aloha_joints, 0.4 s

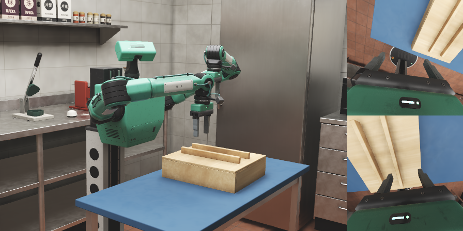R joints 113 39 -96 103 109 -94 64, 556 -167 205, 0 0 -100, -1 -100 0, 71. L joints 121 37 -84 110 -58 104 -92, 448 130 316, 0 0 -100, 16 -99 0, 110. Torso joints 558. Base. Camera 1431 -1716 578, -54 82 -17, 83 55 2
[2.107, 0.648, -1.464, 1.923, -1.012, 1.807, -1.613, 1.00, 1.968, 0.685, -1.678, 1.789, 1.902, -1.646, 1.113, 0.65, 0.558, 0.000, 0.000, 0.000]

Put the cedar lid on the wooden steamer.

[2.106, 0.647, -1.464, 1.921, -1.013, 1.807, -1.615, 1.00, 2.024, 0.788, -1.639, 1.842, 1.949, -1.729, 1.086, 0.73, 0.558, 0.000, 0.000, 0.000]
